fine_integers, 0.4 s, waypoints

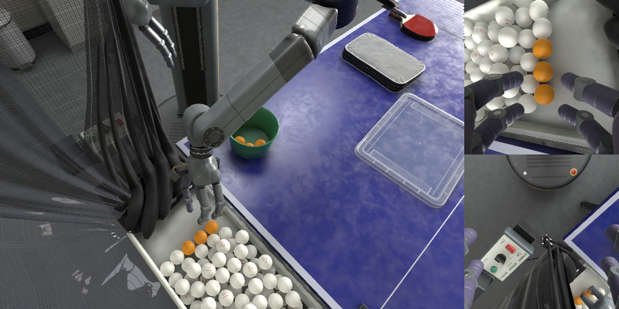R 366 -56 278, 0 0 -100, 0 100 0, 151, tips 22 -87 176, 22 87 176, -22 87 176, -22 -87 176. L 730 146 46, 54 2 -84, -67 -59 -44, 44, tips 22 32 176, 22 -32 176, -22 -32 176, -22 31 176. Camera 1031 229 823, -54 -1 -84, -6 100 3
36609,-5623,27757,-3,-31414,5,15130,2211,-8739,17601,2211,8719,17607,-2211,8719,17607,-2211,-8719,17607,73032,14622,4613,-24874,12511,-7108,4403,2211,3173,17595,2211,-3150,17572,-2211,-3150,17572,-2211,3150,17571

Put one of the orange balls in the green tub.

36604,-5621,27768,-2,-31414,5,15130,2211,-8739,17601,2211,8718,17607,-2211,8718,17607,-2211,-8718,17607,75467,15230,-1436,-24883,12497,-7109,4485,2211,3247,17538,2211,-3224,17546,-2211,-3224,17546,-2211,3223,17545
